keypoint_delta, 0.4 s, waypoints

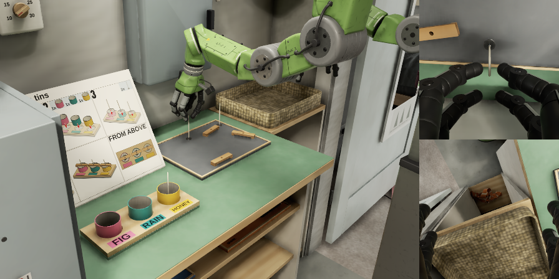R 349 415 1326, 0 100 0, -91 0 -41, 126, tips 18 -74 147, 18 74 147, -18 74 147, -18 -74 147. L -70 529 1247, -16 98 14, -67 0 -75, 15, tips 18 16 147, 18 -15 147, -18 -15 147, -18 16 147. Base. Camera 624, 1 45 90, 100 -1 0

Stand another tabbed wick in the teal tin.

R500500500 L498514502503500503497500497t500500500i500500500m500500500r500499500 B500500500
